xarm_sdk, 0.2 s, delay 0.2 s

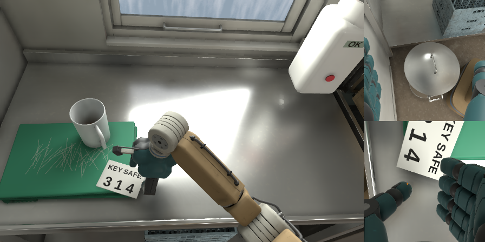R 626 -324 104, 19 12 -97, 70 -71 4, 42, tips 0 -34 180, 43 34 184, 14 34 184, -14 34 184, -43 34 184. L 484 331 -4, 36 -68 -64, -84 -54 9, 156, tips 0 97 180, 43 -93 183, 14 -93 183, -14 -93 183, -43 -93 183. Camera 372 -117 851, 34 -47 -81, -74 -67 8
right.set_servo_cartesian([626.3, -324.4, 103.6, 177.4, -12.6, 45.3])
right.set_gripper_position(230)
right.move_thumb(0.0, -34.0, 180.3)
right.move_index(42.7, 34.2, 183.5)
right.move_middle(14.2, 34.2, 183.5)
right.move_ring(-14.2, 34.2, 183.5)
right.move_little(-42.7, 34.2, 183.5)
left.set_servo_cartesian([483.5, 331.1, -4.4, 171.7, -49.7, -50.8])
left.set_gripper_position(850)
left.move_thumb(0.0, 96.6, 180.2)
left.move_index(42.7, -93.4, 183.4)
left.move_middle(14.2, -93.4, 183.4)
left.move_ring(-14.2, -93.4, 183.4)
left.move_little(-42.7, -93.4, 183.4)

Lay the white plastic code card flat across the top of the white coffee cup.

right.set_servo_cartesian([626.3, -324.4, 103.4, 177.4, -12.6, 45.3])
right.set_gripper_position(527)
right.move_thumb(0.0, -64.8, 180.5)
right.move_index(42.7, 61.3, 183.6)
right.move_middle(14.2, 61.3, 183.6)
right.move_ring(-14.2, 61.3, 183.6)
right.move_little(-42.7, 61.3, 183.6)
left.set_servo_cartesian([483.6, 331.4, -4.6, 171.8, -49.5, -50.9])
